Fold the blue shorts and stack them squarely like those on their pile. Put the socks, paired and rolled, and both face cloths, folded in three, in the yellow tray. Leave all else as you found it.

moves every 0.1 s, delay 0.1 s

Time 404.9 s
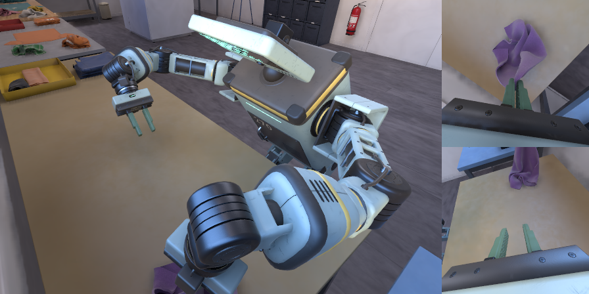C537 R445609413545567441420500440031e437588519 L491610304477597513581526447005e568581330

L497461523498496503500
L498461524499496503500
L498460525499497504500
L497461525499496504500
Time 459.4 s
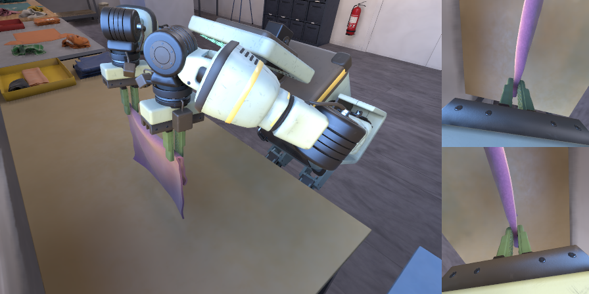C537 R441585403492599494420490441011e451559478 L477585355492600494580510560011e550563347

hold
hold
hold
hold
hold
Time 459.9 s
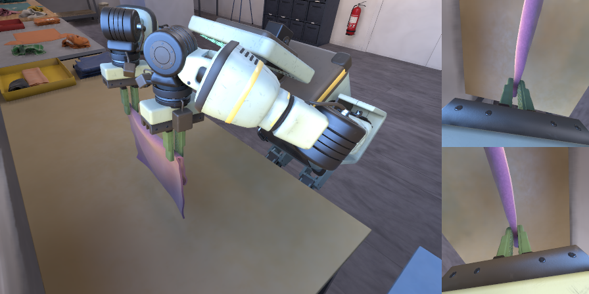C537 R441585403492599494420490441011e451559478 L477585355492600494580510560011e550563347

B500499500
B500498500
B500497500
B500496500
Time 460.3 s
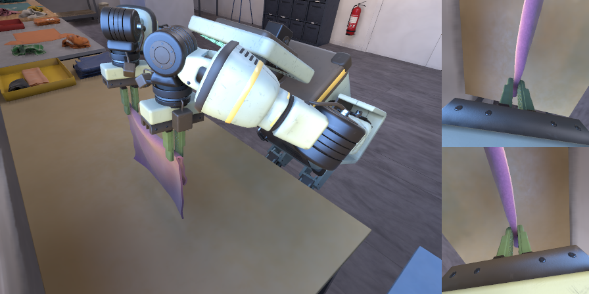C537 R441585403492599494420490441011e451559479 L477585356492600494580510560011e550563347

B500495500
B500494500
B500492500
B501491500
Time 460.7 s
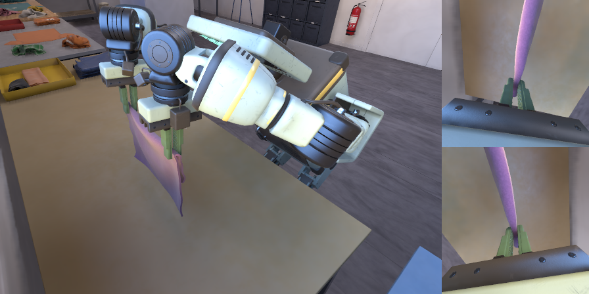C537 R440585405492599494420490441011e450559480 L476585357492600494580510560011e548563349

B501490500
R500500500 B500489500
B500489500
B500488500
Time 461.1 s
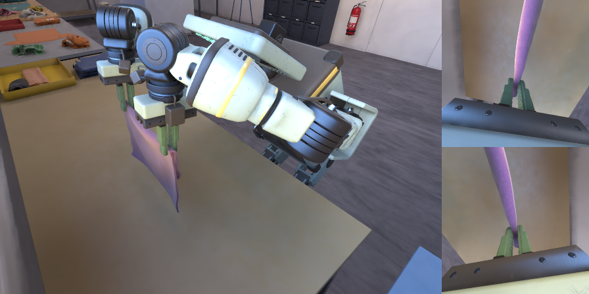C537 R437585408492599494420490441011e447559484 L473585361492600494580510560011e546563352

B500486500
B501485500
B501484500
B500483500
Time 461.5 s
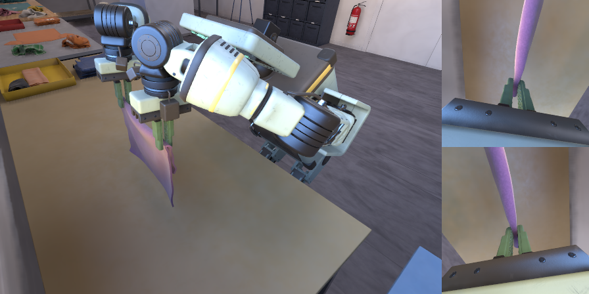C537 R433585413492599494420490441011e443559488 L469585365492599494580510560011e542563357

B500482501
L500499501 B501481501
B501480500
B501479500
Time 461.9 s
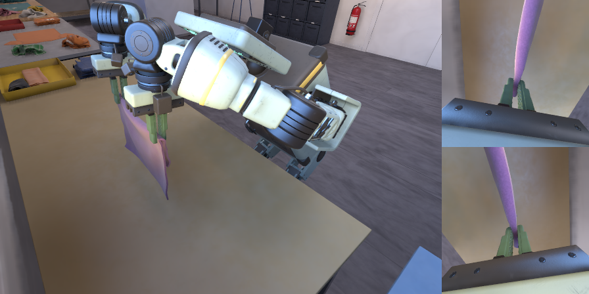C537 R429585419491599494420489441011e439559494 L465585371492599494580510560011e537563363

B500478500
B500477500
B501476500
B501475500
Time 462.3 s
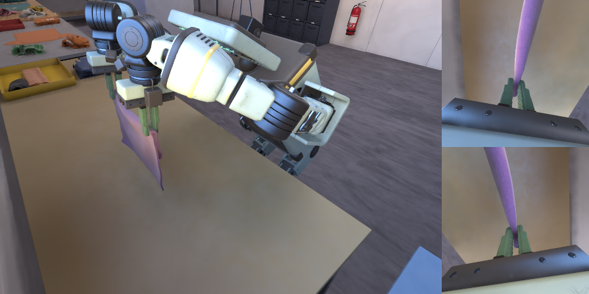C537 R422585427492599494420490441011e433559502 L459585379492600494580510560011e531563370

B501474500
B501474500
B501473500
B500472501
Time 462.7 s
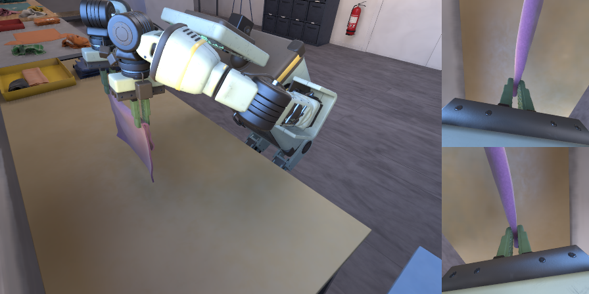C537 R416585434492599494420490441011e425559510 L452585386492600494580510560011e524563379

B500471501
B501470500
B501469500
B501469500
